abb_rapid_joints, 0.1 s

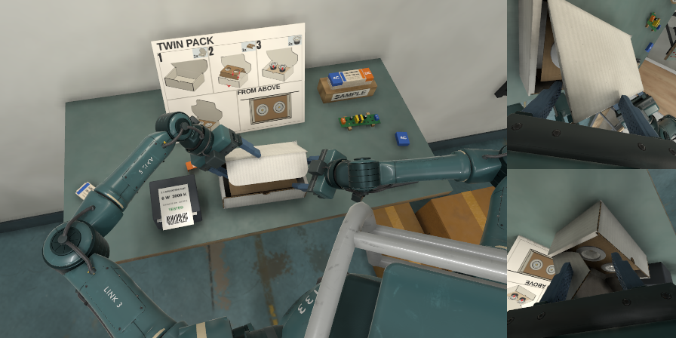R joints 85 48 -100 125 -133 55 32, 457 -88 111, 52 35 -78, -78 57 -26, 62. L joints 80 38 -84 83 -57 68 36, 497 67 153, -17 -68 -71, 7 -73 68, 90. Torso joints 425. Base. Camera 67 185 930, 46 -16 -87, -24 -97 5
T_ROB_R: MoveAbsJ [84.7,48.1,-100.1,125.1,-132.9,55.2,31.9], vmax, fine, tool0;
T_ROB_R: g_MoveTo 61.9;
T_ROB_L: MoveAbsJ [80.4,37.9,-84.2,82.6,-57.0,68.3,36.2], vmax, fine, tool0;
T_ROB_L: g_MoveTo 90.1;
Set_torso [425.1];
Set_base [0.0,0.0,0.0];

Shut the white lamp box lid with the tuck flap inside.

T_ROB_R: MoveAbsJ [89.4,49.7,-104.6,120.7,-113.7,47.8,1.3], vmax, fine, tool0;
T_ROB_R: g_MoveTo 68.8;
T_ROB_L: MoveAbsJ [78.9,37.7,-84.1,82.9,-57.8,69.0,30.5], vmax, fine, tool0;
T_ROB_L: g_MoveTo 89.8;
Set_base [0.1,0.1,0.0];
